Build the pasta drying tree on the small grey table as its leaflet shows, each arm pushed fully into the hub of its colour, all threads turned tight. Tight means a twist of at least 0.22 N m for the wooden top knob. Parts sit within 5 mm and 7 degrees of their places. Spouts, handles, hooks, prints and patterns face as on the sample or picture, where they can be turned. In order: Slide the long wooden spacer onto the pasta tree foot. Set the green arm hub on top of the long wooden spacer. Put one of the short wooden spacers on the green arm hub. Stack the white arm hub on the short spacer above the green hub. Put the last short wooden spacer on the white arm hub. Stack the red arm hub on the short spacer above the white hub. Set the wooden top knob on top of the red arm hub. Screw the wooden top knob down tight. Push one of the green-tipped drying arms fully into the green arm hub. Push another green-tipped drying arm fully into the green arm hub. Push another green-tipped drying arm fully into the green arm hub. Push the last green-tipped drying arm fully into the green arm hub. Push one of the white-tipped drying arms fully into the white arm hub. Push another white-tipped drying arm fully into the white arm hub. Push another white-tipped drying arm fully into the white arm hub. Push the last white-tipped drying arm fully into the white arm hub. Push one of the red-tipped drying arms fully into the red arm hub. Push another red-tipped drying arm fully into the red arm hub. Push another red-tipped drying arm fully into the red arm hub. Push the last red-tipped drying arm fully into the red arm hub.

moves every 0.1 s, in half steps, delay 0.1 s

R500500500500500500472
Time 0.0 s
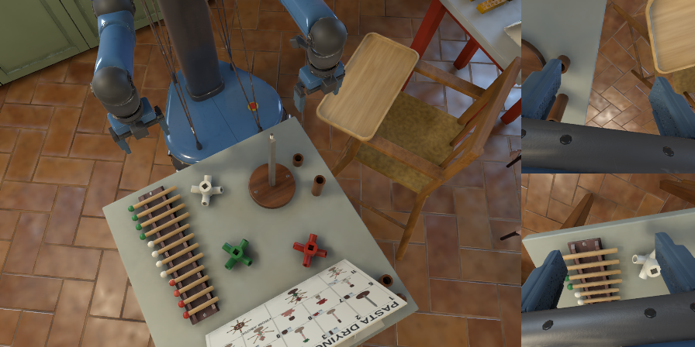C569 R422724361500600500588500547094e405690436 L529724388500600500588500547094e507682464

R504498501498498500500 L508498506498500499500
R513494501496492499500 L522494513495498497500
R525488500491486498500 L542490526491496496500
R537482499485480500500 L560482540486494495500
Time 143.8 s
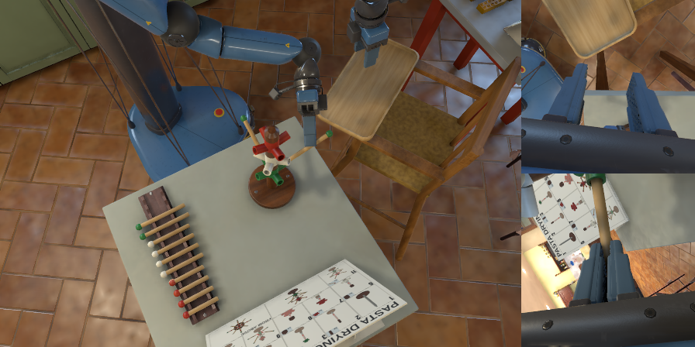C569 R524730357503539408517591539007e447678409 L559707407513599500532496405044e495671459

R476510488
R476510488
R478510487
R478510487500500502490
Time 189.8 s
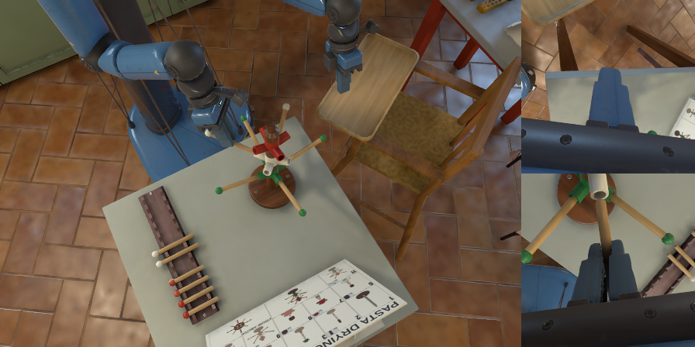C569 R475711352528592471480476405010e398694406 L548725395513595473537470412000e484681467

R502502500500502500495
R508504498
R513504495
R515504494
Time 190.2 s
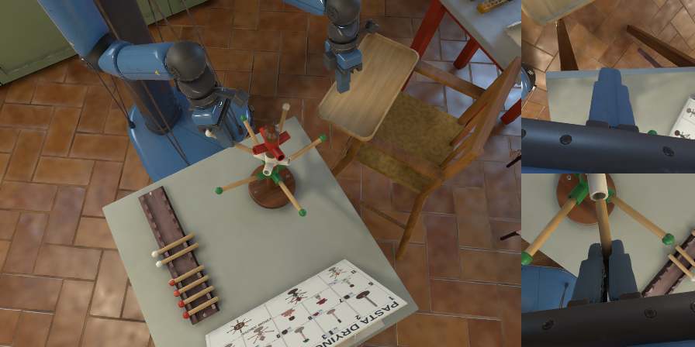C569 R477712352527592471479476405010e399694405 L548725395513595473537470412000e484681467

R517506496
R517506494
R519506493
R523508492
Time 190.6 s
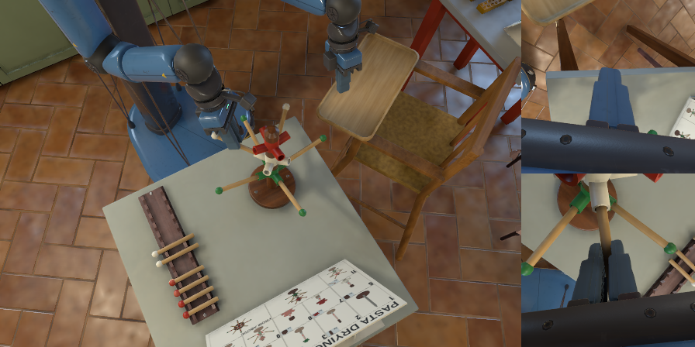C569 R480713351527592471479476405010e402694404 L547725396513595473537470412000e484681467

R523510492
R523508492
R523508492
R526510489
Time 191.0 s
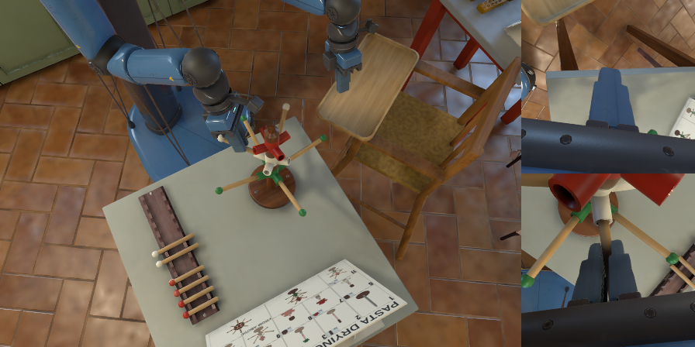C569 R483714350526592471479476405010e405693402 L547725396513595473537470412000e484681467

R526510489
R526510489
hold
hold
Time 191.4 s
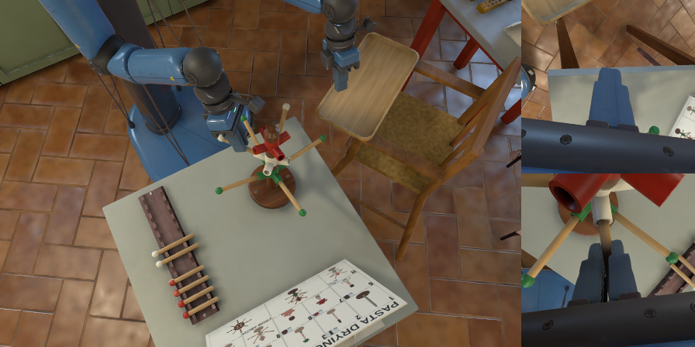C569 R483714350526592471479476405010e405693402 L546724396513595472537469412000e484681467

R515506492499498496510
R505502497
R503502497
hold
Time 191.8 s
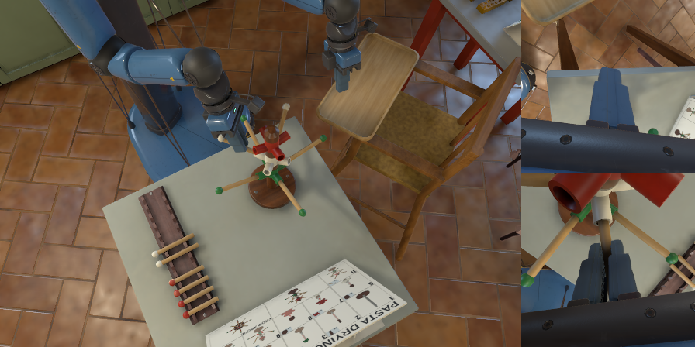C569 R483714350526592471480476405010e404693403 L548725396513595473537470412000e484681467

R506500499
R502496501
R505482503
R507470504
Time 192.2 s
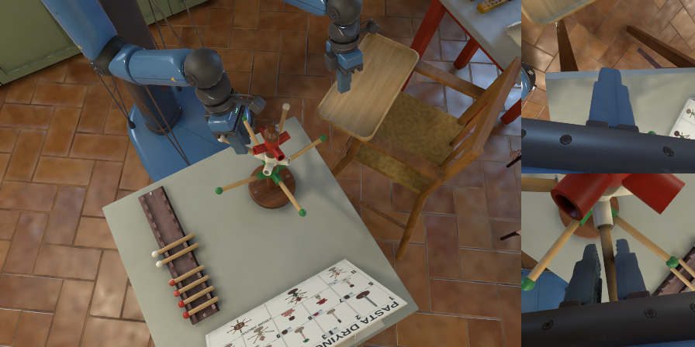C569 R484714350527592471480476405020e405693402 L548725395513595473537470412000e484681467

R503458505500498498500
R492450502501494498500
R477452491501490498500
R463464478503488495500
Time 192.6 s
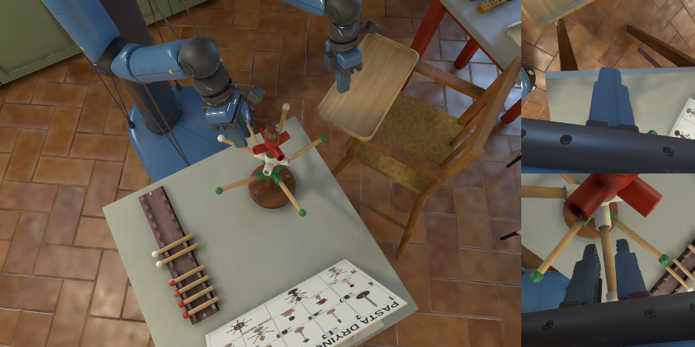C569 R483704350530591472482477404020e407693400 L548725395513595473537470412000e484681467

R459484459503484497500
R460502442504480499500
R459526430506478500500
R453544423507476502500
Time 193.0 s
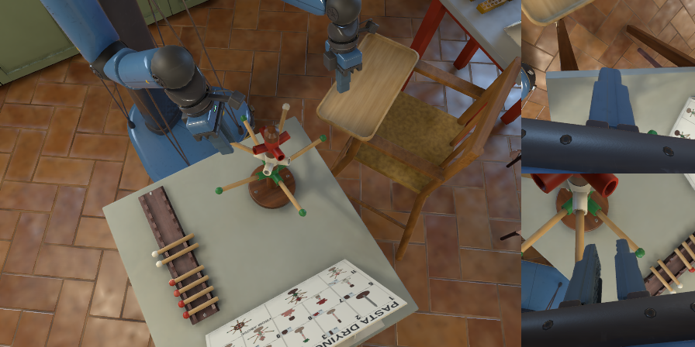C569 R474702340535591479495480402020e406693397 L547725396513595473537470412000e484681467

R447556429507476504500
R441564439507476504500
R437568446507478504500
R436570450507478504500
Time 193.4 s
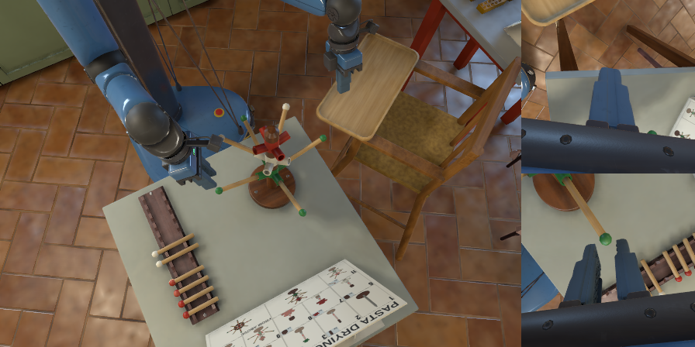C569 R462715325535593492514486402020e404692392 L548725395513595473537470412000e484681467

R436572452507478504500
R438574452507480504500
R440574451509480504500
R442576451509480502500
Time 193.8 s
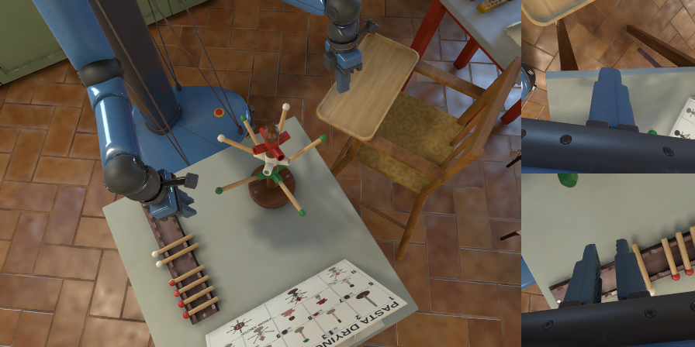C569 R448731314533594504530493405020e403691385 L548725395513595473537470412000e484681467

R445576456506480500500
R451574463504482501500
R462564473505488503500
R475554482502492501500
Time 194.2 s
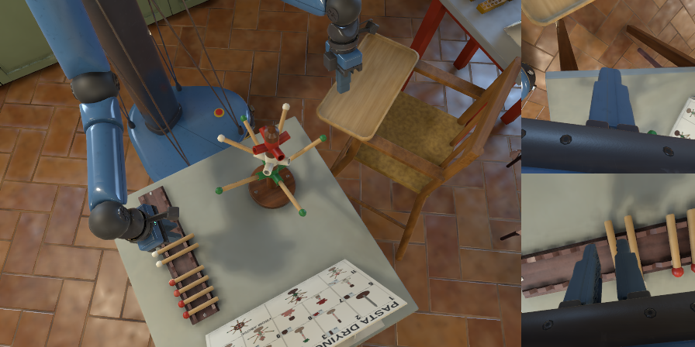C569 R437748305531594514543499410020e402687374 L548725395513595473537470412000e484681467

R487540489
R495526495
R498512500500500502500
hold
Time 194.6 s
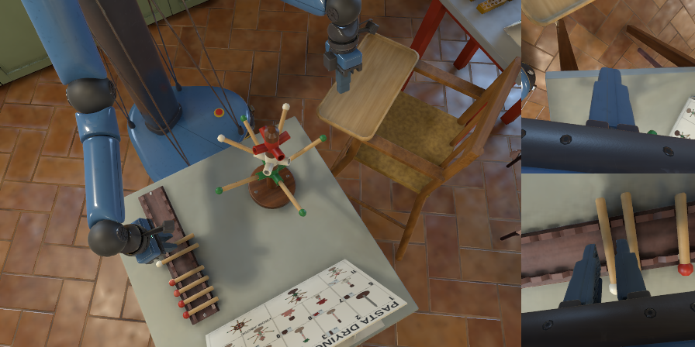C569 R434756303531594516545500411020e402686371 L548725395513595473537470412000e484681467

hold
R500508500
R500520502
R500526502
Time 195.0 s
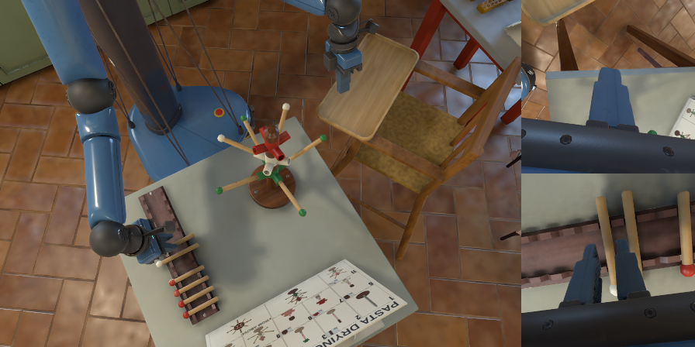C569 R434758303530594516545500411020e402686371 L548725395513595473537470412000e484681467

R500528500
R500524498
R500516500500500500489
R498510500
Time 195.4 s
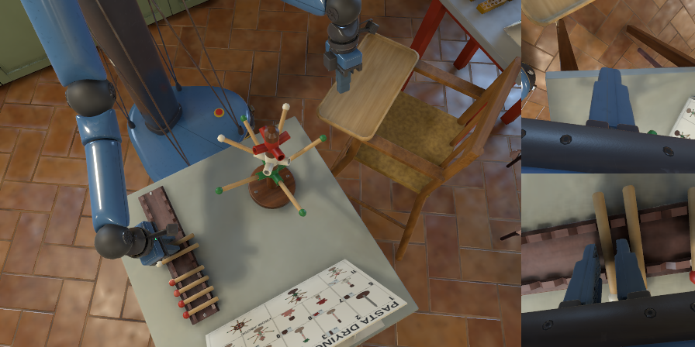C569 R434763303530594516545500411020e402685369 L548725395513595473537470412000e484681467

hold
R500500500
hold
hold
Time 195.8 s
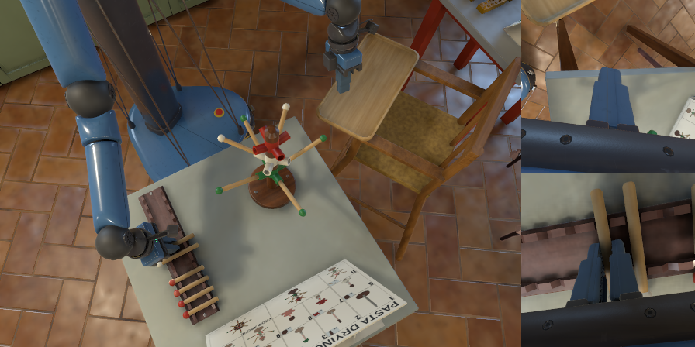C569 R434764303530594516545501411010e402685369 L548725395513595473537470412000e484681467

hold
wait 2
R500486500
R502470501498498499500
R511452503495494497500
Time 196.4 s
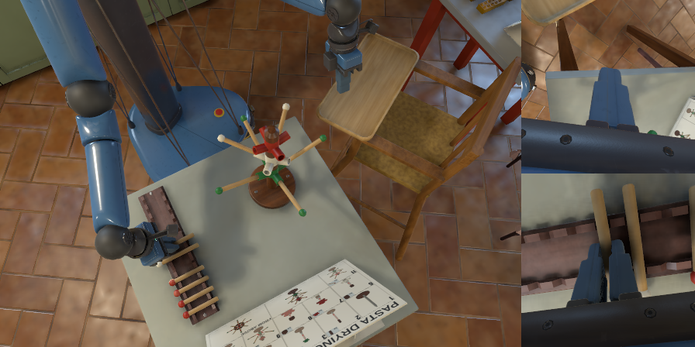C569 R434761303530594515546500411010e402685370 L548725395513595473537470412000e484681467

R522438505493490496500
R541432506488482495500
R558436508485476491500
R566440508483472490500
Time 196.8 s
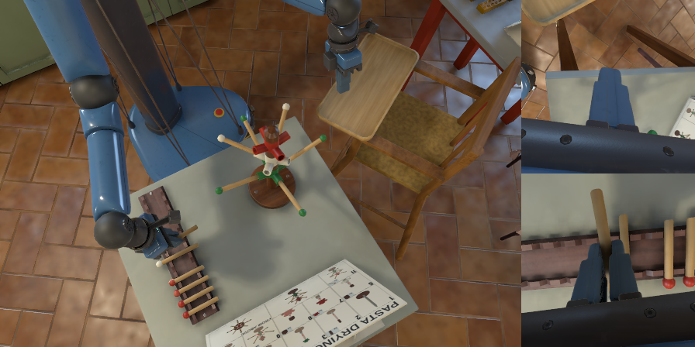C569 R443747304533594511557490418010e404687375 L548725395513595473537470412000e484681467

R566444508481470490500
R566446508479472491500
R567448510479472491500
R565448510480472493500
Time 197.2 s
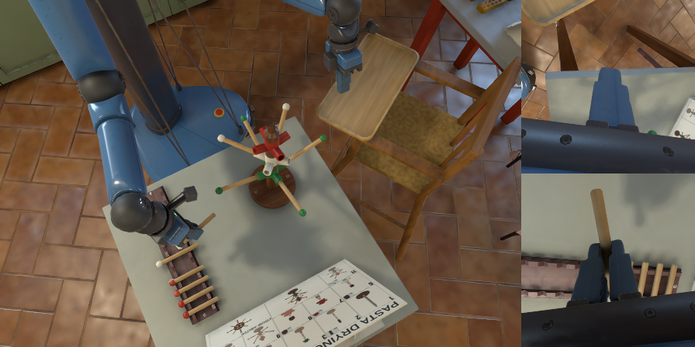C569 R459734306538593503574472438010e407688378 L548725395513595473537470412000e484681467

R565448510480472493500
R567450510480472493500
R567450510478472493500
R566448514478472495500
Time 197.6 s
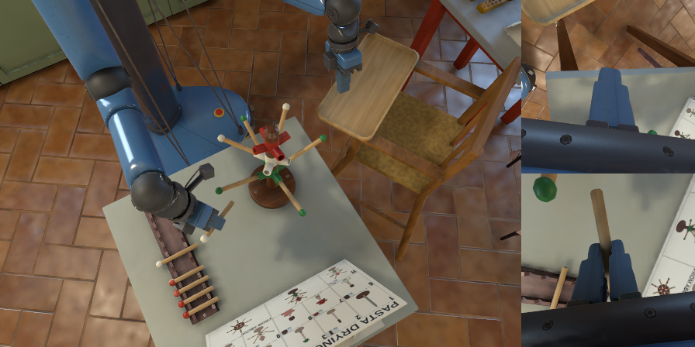C569 R472724308541591498582462458010e411688378 L548725395513595473537470412000e484681467

R566448516478472495500
R565452519478474495500
R560458524481476497500
R549472529485480498500
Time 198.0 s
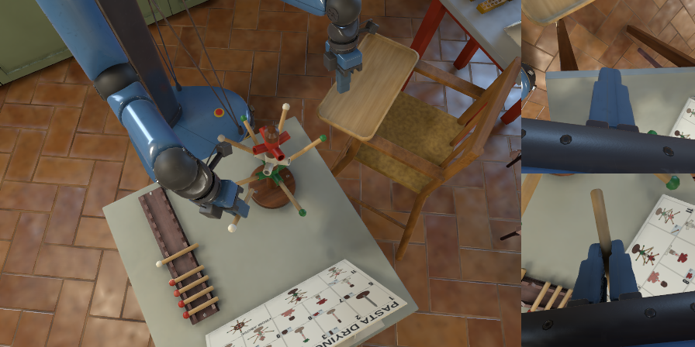C569 R486713313545589491587455482010e416687379 L548725395513595473537470412000e484681467

R539484533489486499500
R526494528
R511500520498498499500
R503504512
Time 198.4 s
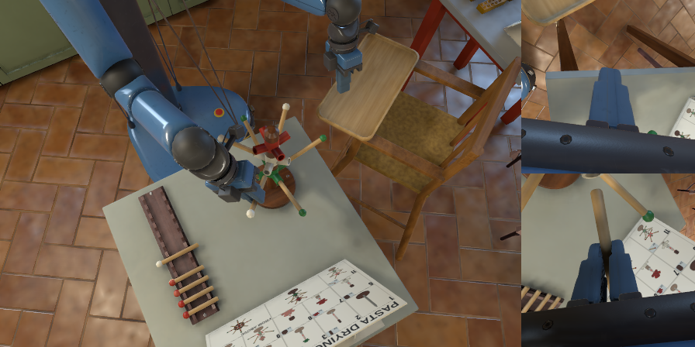C569 R493712318546588490588453490010e417687382 L548725395513595473537470412000e484681467

hold
R500500500502500500500
hold
R500500500500500500495
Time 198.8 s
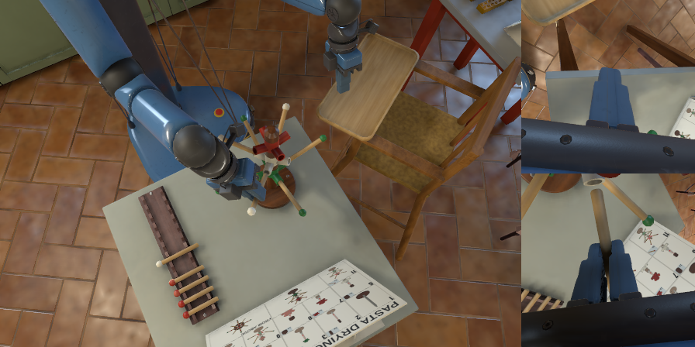C569 R493712319546588490588453490010e417687382 L548725395513595473537470412000e484681467

R501500504500500500495
R502502508500500500495
R503504514
R504506517
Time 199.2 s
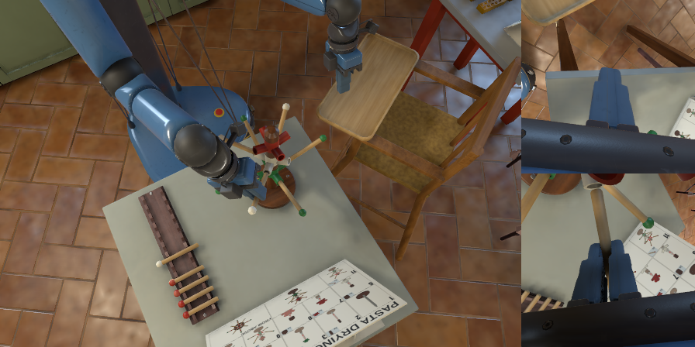C569 R493713321546588490588453490010e417688383 L548725395513595473537470412000e484681467

R505506519
R505506519
R505506521
R506508523
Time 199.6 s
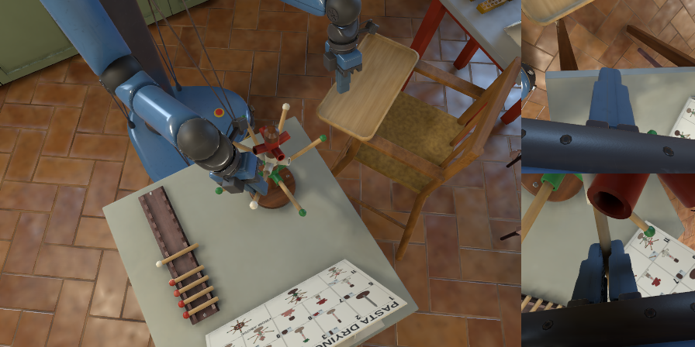C569 R494714324546588489588453490010e416689385 L547725395513595473537470412000e484681467

R508508525
R508508525
R506508523
R507510529
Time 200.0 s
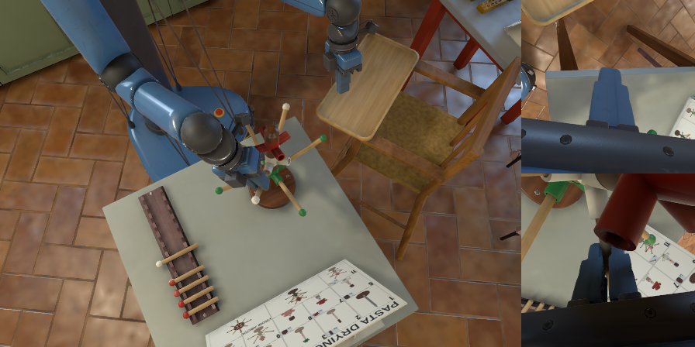C569 R495714326546588488587453490010e415689387 L547725395513595473537470412000e484681467

R509512529
hold
hold
R510514532
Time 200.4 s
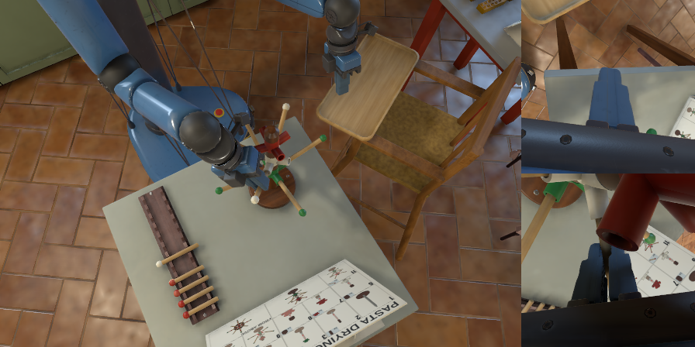C569 R495714326546588487587452489010e415689388 L547725394513595473537470412000e484681467

R511514536
hold
R512516538
hold
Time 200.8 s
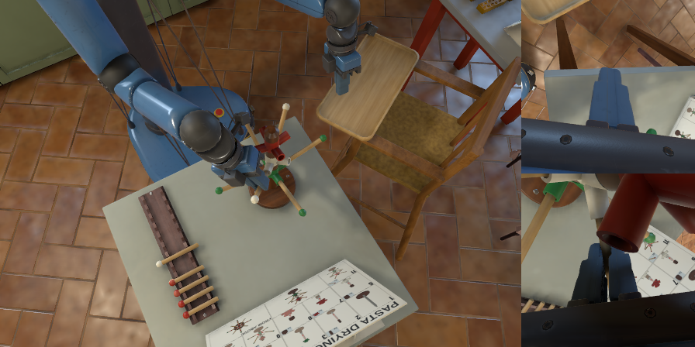C569 R495714326547587486587452490010e415690388 L547725394513595473537470412000e484681467

hold
R509512529
R507510521507494502510
R505506511
R503502505
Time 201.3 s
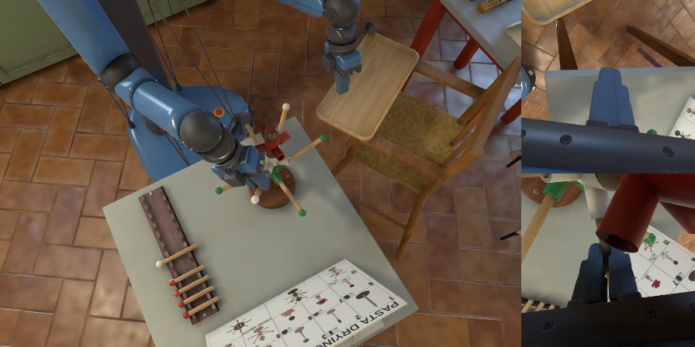C569 R495715326546588488588453490010e415689388 L547725395513595473537470412000e484681467

R501498498
R497498497502500500500
R495498495
R495496497
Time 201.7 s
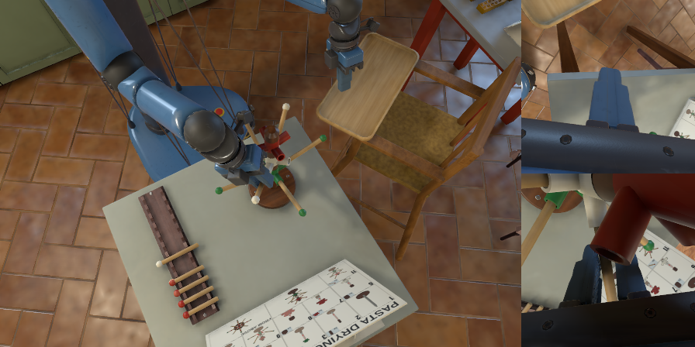C569 R496715327546588490588453491020e416689387 L548725396513595473537470412000e484681467

R493486506
R489476513
R480466509502502501500 L501500504
R471460499506506500500
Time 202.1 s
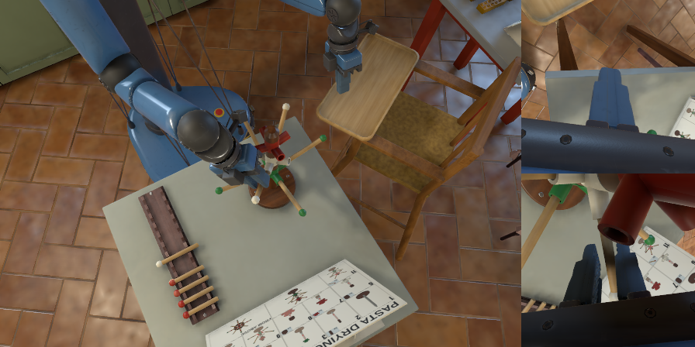C569 R493711328546588490588453490020e415689387 L548725395513595473537470412000e484681467

R460464479510512499500
R452474465515516500500
R448490458517518504500
R448510460519520503500
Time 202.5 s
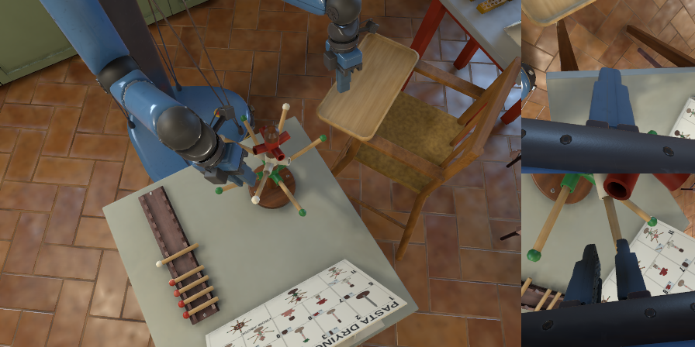C569 R484704323545589493586455477020e414688382 L548725396513595473537470412000e484681467

R445532464522524505500
R442546467522526505500
R441556470520528505500
R440560468520528507500
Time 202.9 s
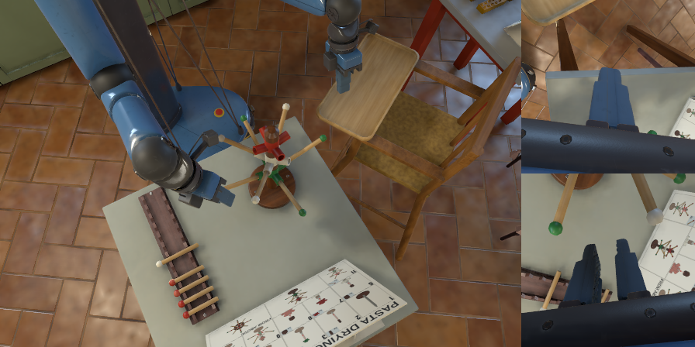C569 R471712315541591500581463455020e410688379 L548725395513595473537470412000e484681467

R438560466520528507500
R438560466518528508500
R440562466519528510500
R440564466519528510500
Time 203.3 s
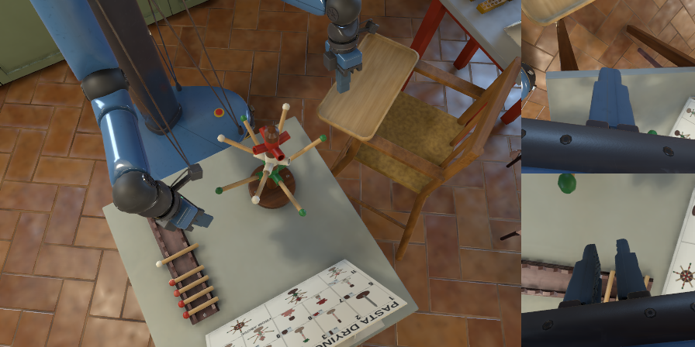C569 R458726308537593506571476433020e407687376 L548725395513595473537470412000e484681467

R440568468519530510500
R441572470519528510500
R445570471515526509500
R452566473512522507500
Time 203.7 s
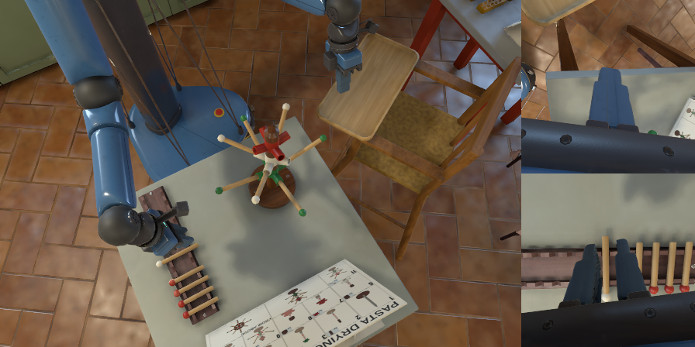C569 R445741300533594513556492417020e405685369 L548725396513595473537470412000e484681467

R464560480510516506500
R476550488505512505500
R488536495
R496522499500502502500
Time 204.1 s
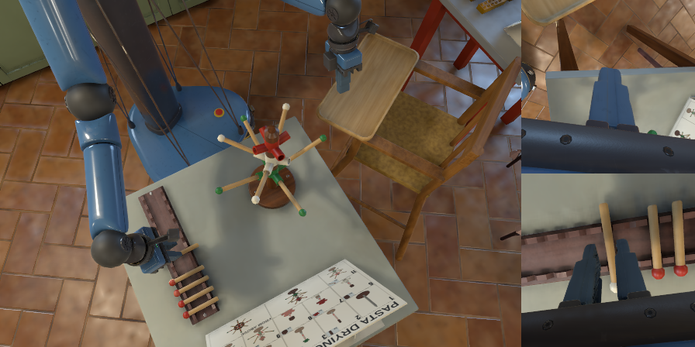C569 R438754297531594516546500411020e404682364 L548725395513595473537470412000e484681467

R498510500
hold
hold
R500510500
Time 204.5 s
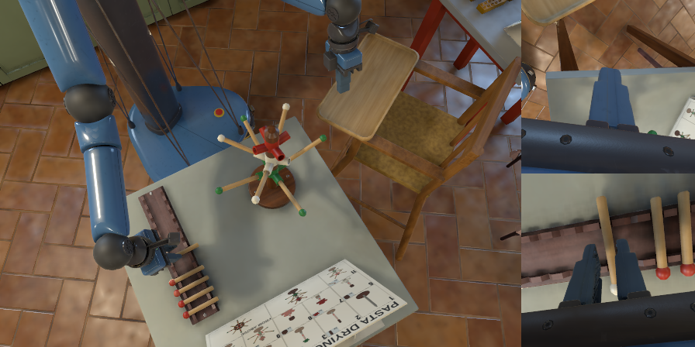C569 R437756297530594516545500411020e404682363 L548725395513595473537470412000e484681467

R500520500
R500526500
R500528500
R500524502
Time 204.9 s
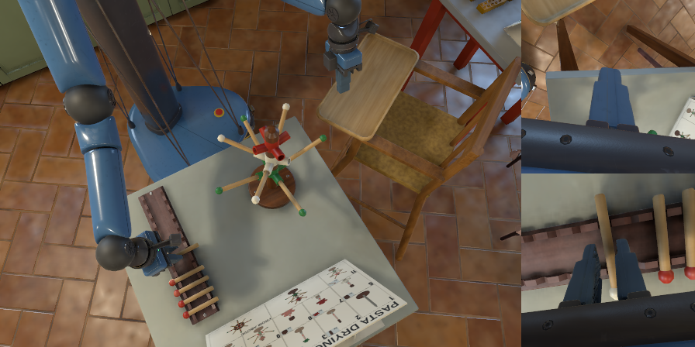C569 R437761297530594516546500411020e404681361 L548725395513595473537470412000e484681467

R500518502500500500489
R500510500
hold
R500500500
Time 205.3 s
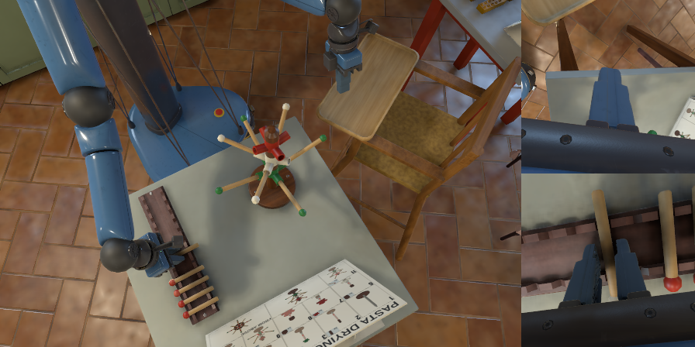C569 R437764297530594516546500411020e405680360 L548725395513595473537470412000e484681467

hold
hold
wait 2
R500484500
R502466501498498500500
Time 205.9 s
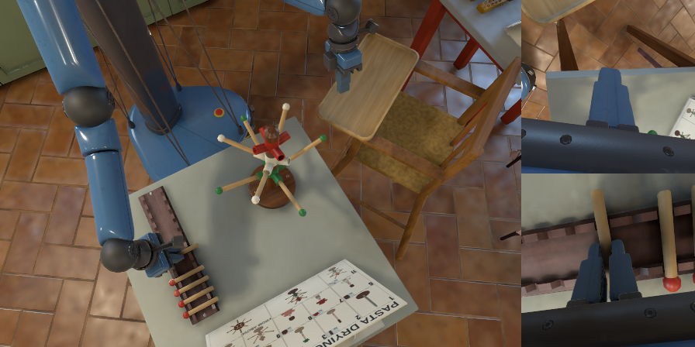C569 R437764297530594516546500411010e405680361 L548725395513595473537470412000e484681467

R512444505494494500500
R523426511491488498500
R535412514487480497500
R543406516483472498500
